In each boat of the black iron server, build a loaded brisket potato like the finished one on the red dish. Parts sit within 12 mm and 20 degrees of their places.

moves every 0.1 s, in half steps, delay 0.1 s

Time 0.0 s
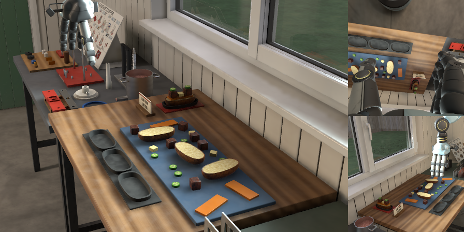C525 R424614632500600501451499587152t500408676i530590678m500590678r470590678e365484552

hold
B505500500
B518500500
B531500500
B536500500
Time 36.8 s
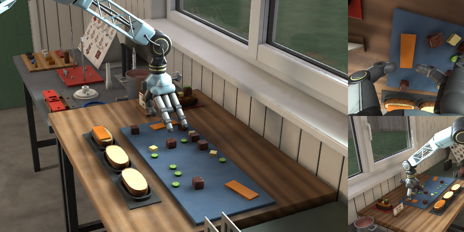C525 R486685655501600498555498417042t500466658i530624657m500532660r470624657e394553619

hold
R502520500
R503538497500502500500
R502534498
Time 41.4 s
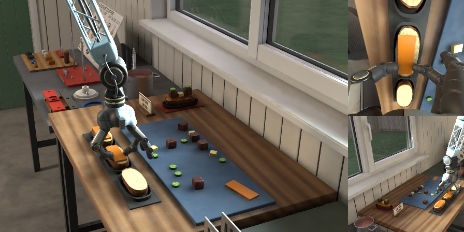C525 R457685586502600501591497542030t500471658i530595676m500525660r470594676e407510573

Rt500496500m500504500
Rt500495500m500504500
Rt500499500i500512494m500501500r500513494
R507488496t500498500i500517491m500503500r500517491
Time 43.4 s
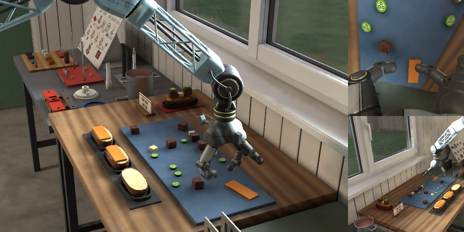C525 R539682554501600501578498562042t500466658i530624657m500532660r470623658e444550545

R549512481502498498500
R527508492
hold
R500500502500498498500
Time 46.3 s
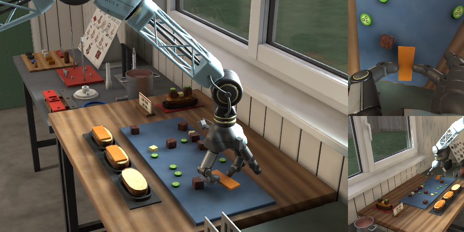C525 R529682552503600502581496559029t500471658i530600673m500524660r470607671e437535547

R375488508498512502500i500495503
R372492507498512502500
R373494509500512502500
R373496509500512502500
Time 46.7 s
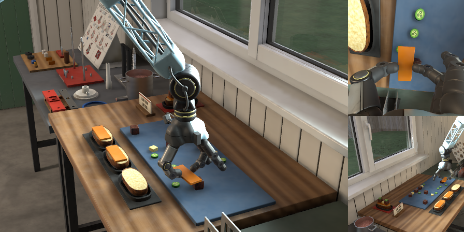C525 R505680553504600501585496552029t500471658i530596676m500524660r470607671e428522549

R382500506498512502500
R395502508499510504500
R419506506501508504500
R444510505500506502500
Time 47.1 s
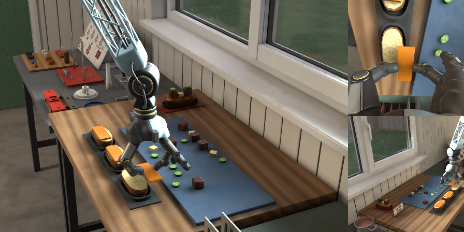C525 R479679555504600501589496545029t500471658i530595676m500524660r470607671e418510551

R464510504
hold
R498500498
hold
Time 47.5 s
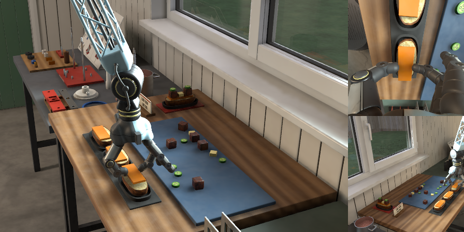C525 R471681556503600501591497542029t500471658i530595676m500524660r470607671e416508552

R500500500
R500506500
R502516500500502500500
R502522500t500502500m500497499r500501500
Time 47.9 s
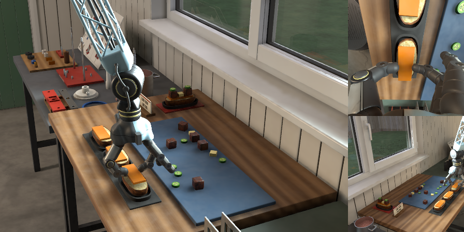C525 R471682555503600501591497542029t500471658i530595676m500524660r470607671e417509552

R500516500t500499500m500499500
R500508500m500501500
Rr500500501
Rt500498500m500502500r500498502
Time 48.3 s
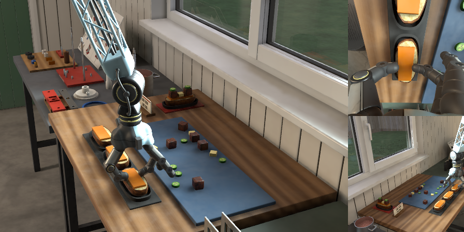C525 R471685555503600501591497542030t500471658i530595676m500524660r470607671e419511552

Rt500498500m500503500r500499501
Rt500495500m500505500
Rt500496500i500505497m500505500r500505497
R502494502t500498500i500516491r500511492
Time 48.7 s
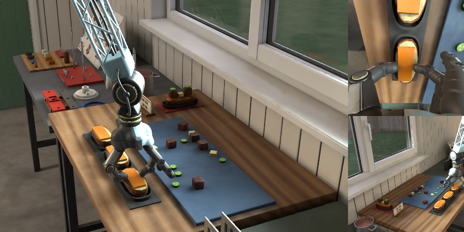C525 R471685555503600501591497542035t500469658i530595676m500527660r470606672e419511552

R510480508500496500500i500520488r500510493
R525472521500490500500i500519488r500508494e487492515
R552476539500478500500i500515489r500508493
R573488557500470500500t500505500i500511491m500497500r500509492
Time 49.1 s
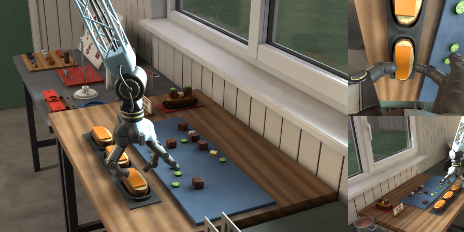C525 R474681557503600501589497545041t500467658i530613665m500531660r470616665e417510553

R585494565500466500500t500506500m500495500
R587496568500464500500i500504497m500495500
R588498570500462500500t500499500m500499500
R590502570500462498500t500501500i500498502m500497499r500502498
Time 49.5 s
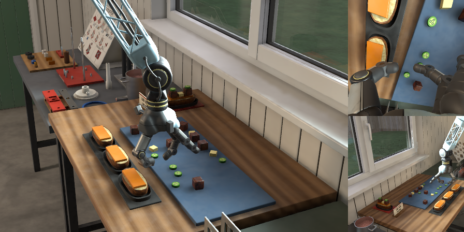C525 R493679573502600502573498568031t500472658i530625656m500526660r470621660e423520558

R590502570500464498500t500500501i500499501m500498500r500503497
R588502570502464498500t500499500m500499500
R588506570502462498500t500502499i500498502m500496499r500502498
R585508567502464498500t500502499i500501499m500499500r500504496e535578519
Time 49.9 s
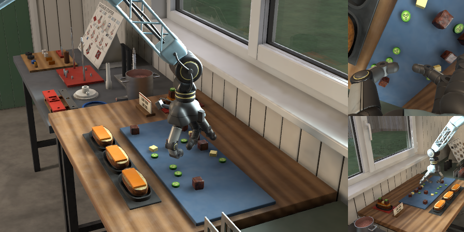C525 R510680587501600502554498584030t500471658i530624657m500525660r470620661e429530561

R578508562502468500500i500499501m500498499r500504496
R568510554502472500500i500501499m500501501r500503497
R552512537502480498500t500501501i500501499
R532512523502486498500r500503497
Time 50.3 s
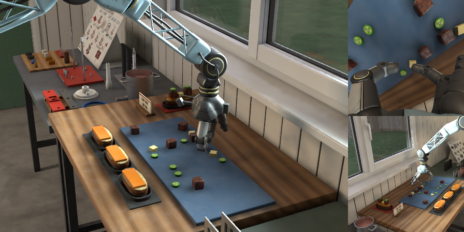C525 R527682600500600502531498595027t500473657i530624658m500523659r470619662e437548564

R513506513m500501500r500507494
hold
hold
Rr500503497
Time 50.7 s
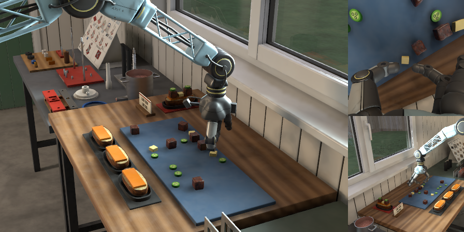C525 R532683603501600503525497597028t500473658i530625657m500524660r470623659e439554565

R500506500
R498526500
R498538500
R500530500
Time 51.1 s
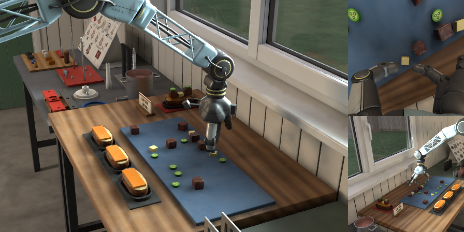C525 R531687603501600503525497597028t500473658i530625657m500524660r470624657e439557565

R500514500t500503500m500497500
R498508500t500505500m500495500
hold
Rt500504500m500495500
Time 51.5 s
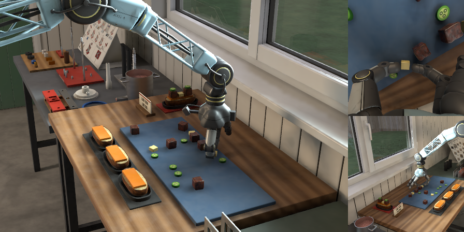C525 R531690604501600503525497597022t500476658i530625657m500521660r470625657e440559566

Rt500503500m500495500
Rt500503500m500495500
Rt500504499m500495500
Rt500500499i500499501m500498499r500499501
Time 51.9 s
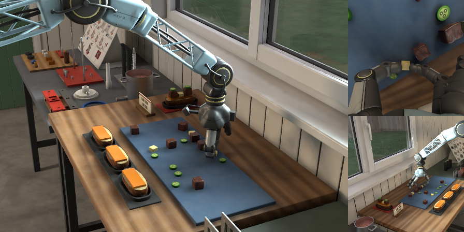C525 R532690604501600503525497597015t500479659i530625657m500517660r470625657e440558566

Rt500502498i500494506m500496497r500493506
Rt500501498i500493506
Rt500504498i500493506m500494497r500492506
R500496498i500492506r500492506
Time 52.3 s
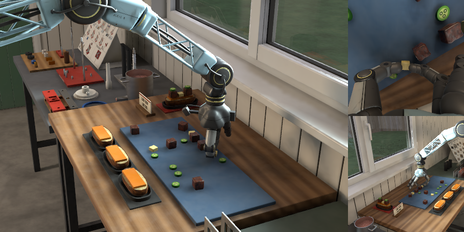C525 R531690604501600503525497597014t500479658i530619662m500516660r470619662e440559566

R500484498i500492506r500492506
R491470498500504500500i500492506r500492505
R470456497500510500500i500492505r500492505
R445450492500518500500i500492505r500492505
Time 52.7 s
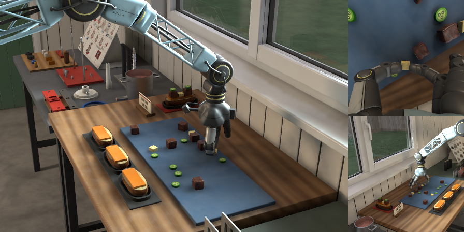C525 R530686603501600503527497596014t500479658i530611668m500516660r470609669e438551565

R419456488500526500500r500492505
R402468485498530500500i500494503r500492505
R396478485498534500500
R394484483500534502500i500495502r500496502
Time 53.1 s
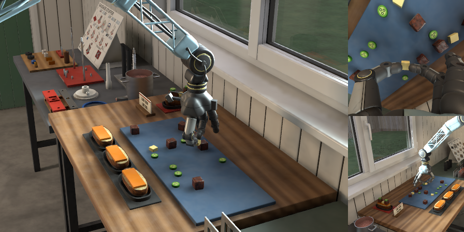C525 R512678601502600502546497589013t500479658i530602673m500516660r470600674e426530567

R394488483500534502500i500495502
R393492481498534502500i500495502e442440524
R392496486498536502500
R394500485498536502500i500497501r500498500
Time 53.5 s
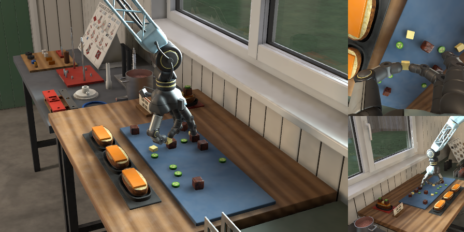C525 R492675597503600502565496576013t500479658i530597675m500516660r470597676e417519570

R394502483500534502500
R396504485500532500500
R405506487498530500500
R420510490498526502500
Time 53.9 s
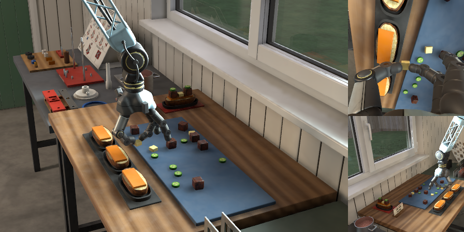C525 R466676593504600502584496554013t500479658i530594676m500516660r470595676e403507574

R441512491498520502500
R461512492498512502500
R481506498500506502500
hold
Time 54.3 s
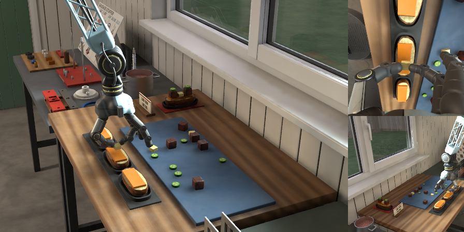C525 R455678592503600501591497542013t500479658i530594676m500516660r470595676e400506575

hold
R502512502
R502522502t500503499m500495498
R502520502t500501500m500498500
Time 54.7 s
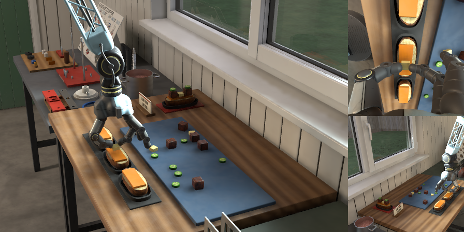C525 R454680592503600501591497542013t500479658i530594676m500516660r470595676e402508576

R500510502t500499500m500501500
hold
Rt500498500m500502500
R502502500t500498500
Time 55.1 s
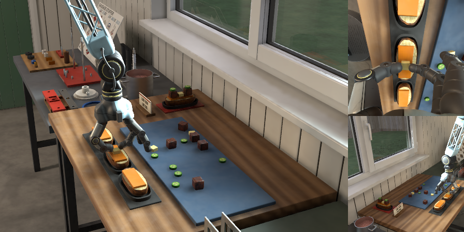C525 R454682592503600501591497542014t500479658i530594676m500517660r470595676e403508576

Rt500496500i500502499m500504500r500502499
Rt500495500m500505500
Ri500504498r500503498
Rt500499500i500516492r500514493
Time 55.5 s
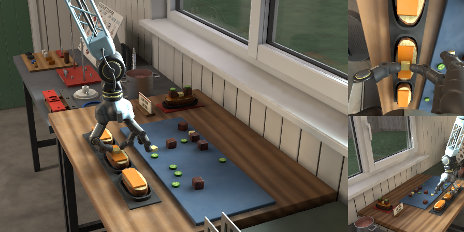C525 R455682592503600501591497542023t500475658i530595675m500521660r470596675e403509576

R502492502t500499500i500520489m500502500r500516491
R508478506i500516490m500502500r500520487
R527474520500502500500i500515489r500516489
R553482541500508500500i500511492r500510492
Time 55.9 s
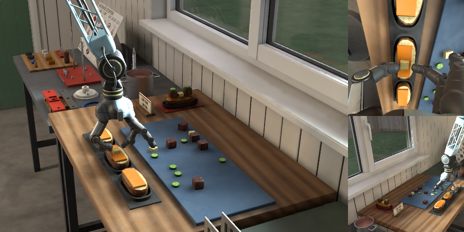C525 R456679593503600501591497541027t500473658i530614665m500524660r470615664e402508576

R573494557498510500500r500506495
R587498566500512500500i500503497r500502498
R593500573500512500500r500505496
R597502572500514498500i500503497e521564548
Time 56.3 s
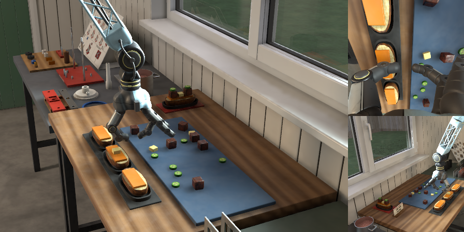C525 R473677606502600501594498534028t500473658i530622660m500524660r470620661e405517585

R595506573500514498500e523568546
R593508573502512498500e529574538
R594510571502512498500i500505496
R595510573502514498500
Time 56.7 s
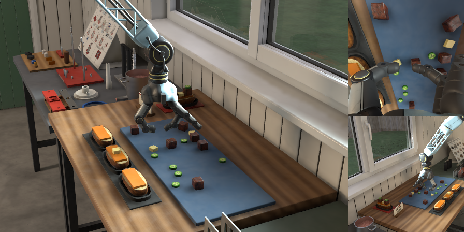C525 R493679622502600500597498525028t500473658i530622660m500524660r470625657e411534594

R587512568502512498500i500503497
R577512558502510498500i500500499
R562514545502508498500
R544514533502506498500
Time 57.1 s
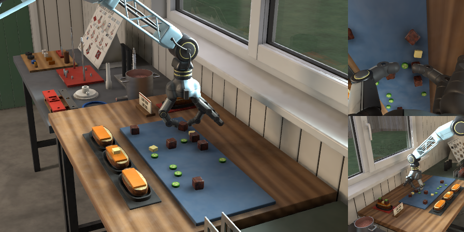C525 R509681634502600500599498517028t500473658i530625657m500524660r470625657e417549597

R527512518502504498500i500501500
hold
hold
hold
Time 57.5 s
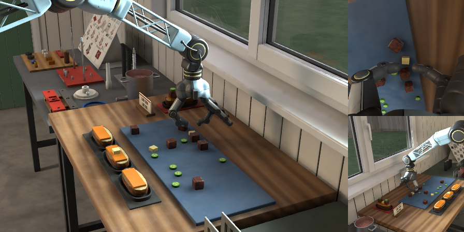C525 R516684639502600500599498514028t500473658i530626656m500524660r470625657e421559598

hold
R500520500
R498538500
R498536498
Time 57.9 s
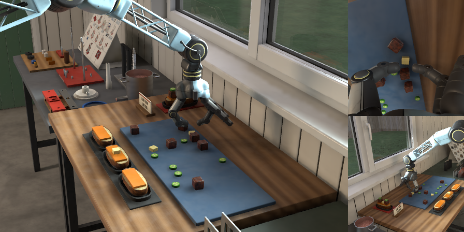C525 R516685639503600500599497514028t500473658i530625657m500524660r470625657e421559598

R500520500t500502500m500498500
R500508500t500505500m500495500
R500506500
Rt500504500m500495500
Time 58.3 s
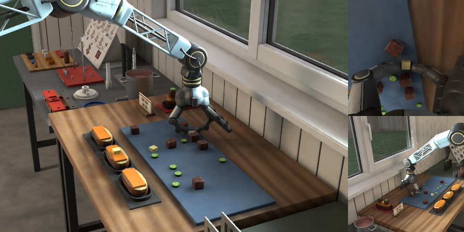C525 R516690639503600500599497514023t500475658i530625657m500522660r470625657e422563598

Rt500503500m500495500
Rt500503500m500495500
Rt500503500m500495500
Rt500500499i500499501m500498499r500499501
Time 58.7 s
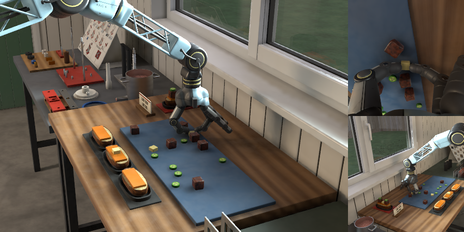C525 R516690639503600500599497514015t500478658i530625657m500517660r470625657e422563598

Rt500501498i500496503m500496497r500496504
Ri500493506r500493506
Rt500503499i500492506m500495498r500492507
R500498500i500492506r500493505
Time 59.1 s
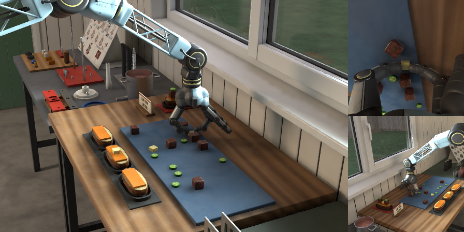C525 R516690639503600500599497514014t500478657i530621660m500516659r470621660e422563598

R500488500i500492506r500496503
R496474499500498500500t500504499i500492505m500495498r500497502
R472462496500496500500i500492505m500494498r500493505
R444460490500494500500i500492505r500492505
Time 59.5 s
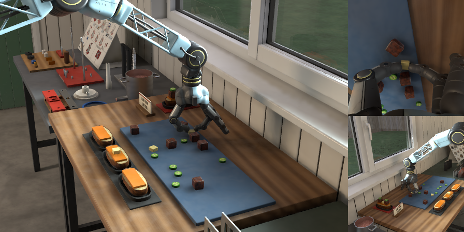C525 R515688639503600500599497514014t500479658i530612667m500516660r470614666e421561598

R417462488500492500500t500504498i500492505r500493505
R402468485500490500500i500492505r500495503
R396474485500488502500i500493504r500496502e442412505
R396478483498488502500r500499500
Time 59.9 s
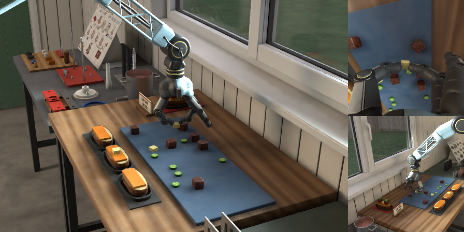C525 R496679637504600501598496521013t500479658i530601674m500515660r470605672e408536599

R394484483498490502500r500498501
R394486485498490502500i500498501r500496502
R394488485498488502500
R394490485498488500500
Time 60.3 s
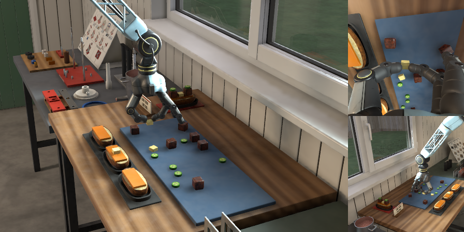C525 R476676633503600501596496528013t500479658i530598675m500515660r470603673e399524598

R394494483498488500500r500497501
R394498485498488502500
R402504485498490502500m500494497r500497501
R415508487500492502500r500497501
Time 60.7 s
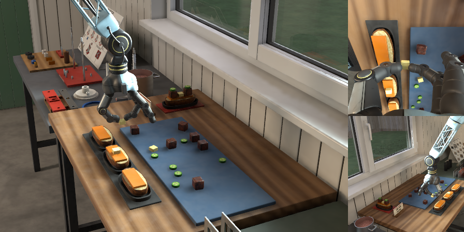C525 R450675630503600501592496538013t500479658i530597676m500515660r470598675e386511596

R438514490500494502500
R460518495498496502500
R481516498
hold
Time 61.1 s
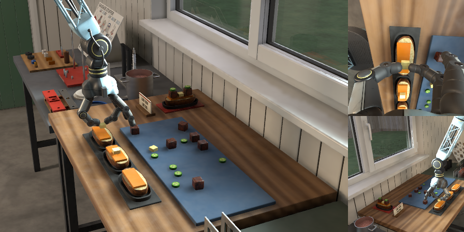C525 R438677628503600501591497542013t500479658i530597676m500515660r470595676e384509596

R502500498500500500500
hold
hold
R502510500
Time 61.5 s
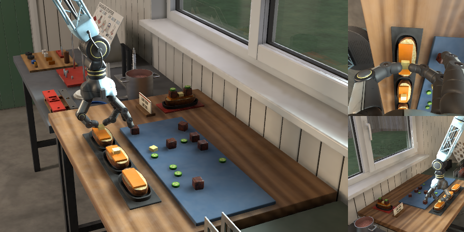C525 R438678628503600501591497542013t500479658i530597676m500515660r470595676e384510596

R504522499500502500500t500503499m500496498
R502522502t500501499m500498499
R500512502t500499500m500501500
hold
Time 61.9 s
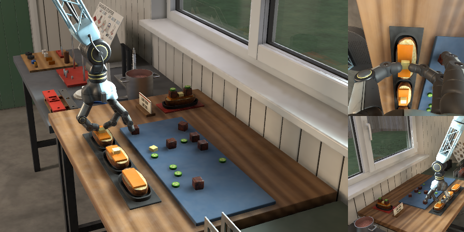C525 R438682628503600501591497541013t500479658i530597676m500516660r470595676e386512598

Rt500498500m500501500
Rm500502500
R500502500t500496500m500504500
Rt500494500i500509495m500508500r500510495
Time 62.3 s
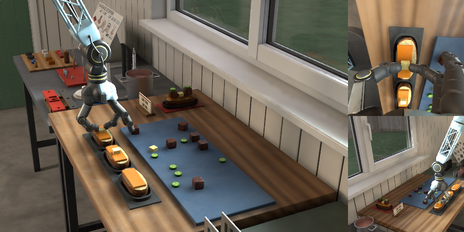C525 R438682628503600501591497541017t500477658i530597676m500517660r470595676e386512598

Rt500496500i500516490r500519489
Rt500499500i500516490m500503500r500520488
R500496500i500516489m500501500r500518488
R503486497500504500500i500513490m500501500r500511492
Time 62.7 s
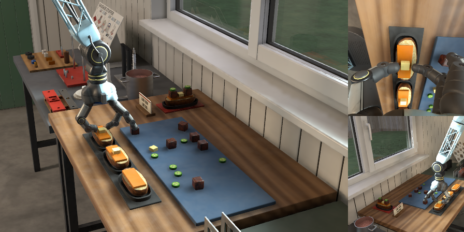C525 R438682628503600501591497541027t500473658i530610668m500524660r470611667e386512598

R511474495500510500500i500510492r500508493
R528476489502524500500i500506495r500505496
R547486481502536500500
R560496476500546498500i500502499
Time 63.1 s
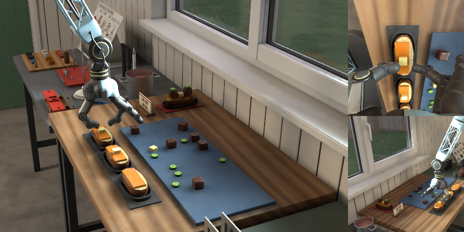C525 R443678626503600501596497529027t500474658i530623658m500524660r470624657e386511596

R566500475500552498500e506524519
R566502477500554498500
R568504472500556498500
R569506472499556496500
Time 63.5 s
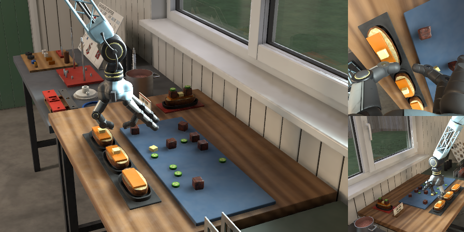C525 R457678621504600500599496490027t500474658i530625657m500525660r470625657e388516600

R568506474499554496500
R568508474500554498500
R568510474500552498500
R560512476500548498500
